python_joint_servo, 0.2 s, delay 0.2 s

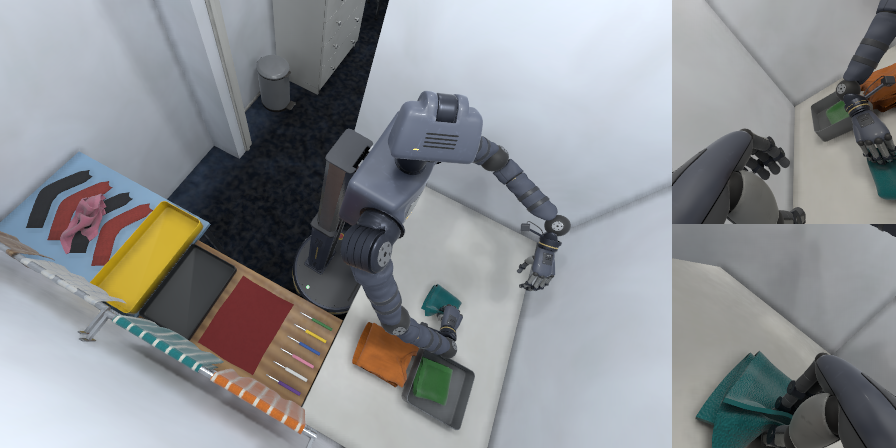R joints 35 11 -46 33 105 -63 -112, 500 -55 810, 0 36 -93, 0 93 36, 7, tips 16 18 127, 20 40 121, 5 40 122, -13 47 122, -28 49 109. L joints 54 35 -55 72 100 -56 -56, 621 118 1079, 9 -26 -96, -31 91 -28, 48, tips 15 -16 124, 21 -79 125, 4 -78 125, -13 -79 121, -28 -81 109. Torso joints 890. Base. Camera 48 -497 2085, -10 38 -92, 85 51 12
right.servo_j([0.602, 0.200, -0.796, 0.579, 1.839, -1.099, -1.954])
right.gripper.move(0.007)
right.move_thumb(0.016, 0.018, 0.127)
right.move_index(0.020, 0.040, 0.121)
right.move_middle(0.005, 0.040, 0.122)
right.move_ring(-0.013, 0.047, 0.122)
right.move_little(-0.028, 0.049, 0.109)
left.servo_j([0.947, 0.602, -0.958, 1.259, 1.747, -0.983, -0.969])
left.gripper.move(0.048)
left.move_thumb(0.015, -0.016, 0.124)
left.move_index(0.021, -0.079, 0.125)
left.move_middle(0.004, -0.078, 0.125)
left.move_ring(-0.013, -0.079, 0.121)
left.move_little(-0.028, -0.081, 0.109)
torso.move(0.890)
base.move(0.000, 0.000, 0.000)

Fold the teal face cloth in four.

right.servo_j([0.605, 0.198, -0.795, 0.570, 1.840, -1.101, -1.959])
right.gripper.move(0.000)
right.move_thumb(0.020, 0.063, 0.106)
right.move_index(0.018, 0.024, 0.111)
right.move_middle(0.005, 0.035, 0.118)
right.move_little(-0.028, 0.048, 0.109)
left.servo_j([0.947, 0.601, -0.958, 1.258, 1.747, -0.982, -0.970])
left.move_middle(0.004, -0.079, 0.126)
left.move_little(-0.027, -0.081, 0.109)
